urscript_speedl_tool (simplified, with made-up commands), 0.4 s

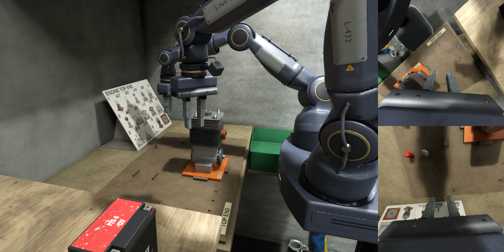R -98 265 1056, -4 100 1, -29 0 -96, 28. L 11 189 605, 0 100 0, -88 0 -47, 26. Base. Camera 1242, 0 31 95, 100 1 0

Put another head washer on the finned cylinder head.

right: speedl(in_tool([-0.103, 0.025, 0.186, 0.00, -0.02, 0.02]), a=5)
right: rq_move(190)
left: speedl(in_tool([0.053, 0.033, 0.004, 0.00, 0.00, 0.00]), a=5)
left: rq_move(194)
set_base([0.000, 0.000, 0.000])
